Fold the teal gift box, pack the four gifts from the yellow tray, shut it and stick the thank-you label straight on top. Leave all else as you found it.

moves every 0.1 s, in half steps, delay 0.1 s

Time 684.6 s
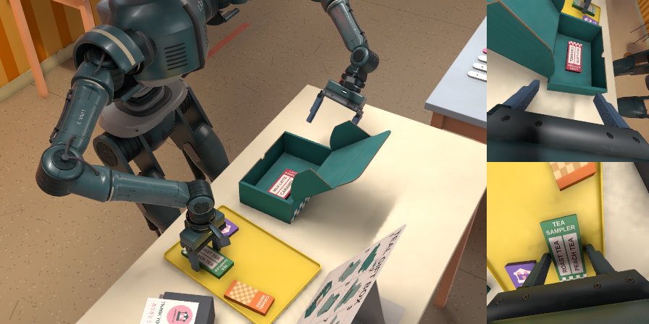C543 R465798481500600501437500422068e399710471 L547772570452573452421488561104e547708663

R500498502500500500497
hold
R500500500500500500497
R500500500500500500497
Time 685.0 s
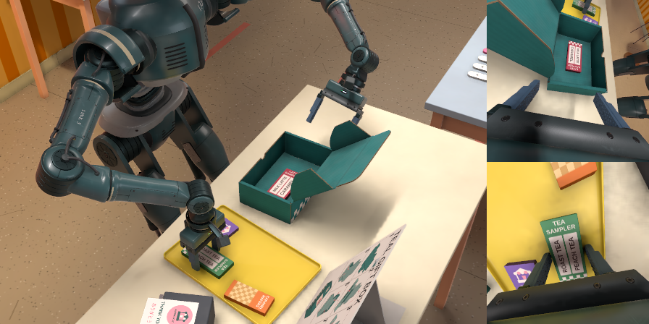C543 R465798481500600500437500422065e399710471 L547772570452573452421488561104e547708663

R500500500
R500500500500500500497
hold
R500500500500500500497
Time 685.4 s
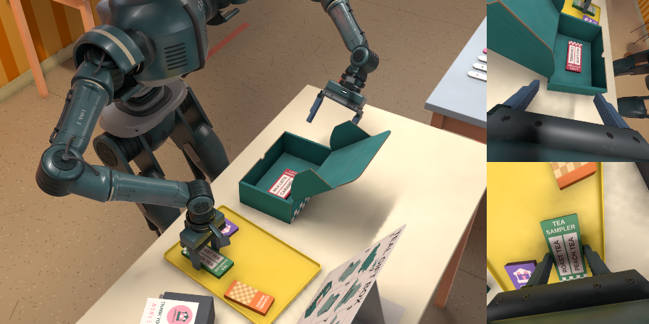C543 R465798481500600500437500422059e399710471 L547772570452573452421488561104e547708663

hold
R500500500500500500497
hold
R500500500500500500497
R500496500500500500497
R500472500500500500497
R500444500
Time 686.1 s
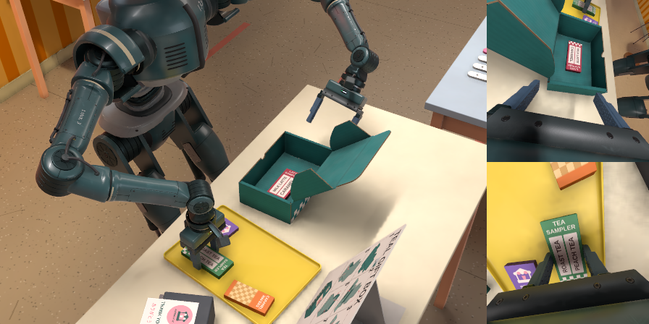C543 R465797481500600500437500422055e399710471 L547772570452573452421488561104e547708663

R500432500498500500497
R500436498
R500460498500500500500
hold
